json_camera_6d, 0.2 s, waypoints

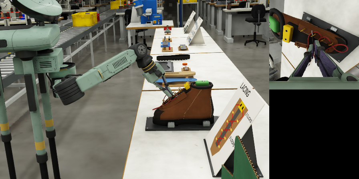R 159 13 1598, 60 74 30, -74 65 -13, 2. Base. Camera 647, -5 -96 -29
{"arm": {"position": [0.159, 0.013, 1.598], "rotation": [0.293, 0.151, -0.944, -0.745, 0.655, -0.127], "gripper": 0.002}, "base": [0.000, 0.000, 0.000]}

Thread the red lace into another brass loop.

{"arm": {"position": [0.162, 0.013, 1.597], "rotation": [0.245, 0.238, -0.940, -0.755, 0.655, -0.031], "gripper": 0.000}, "base": [0.000, 0.000, 0.000]}
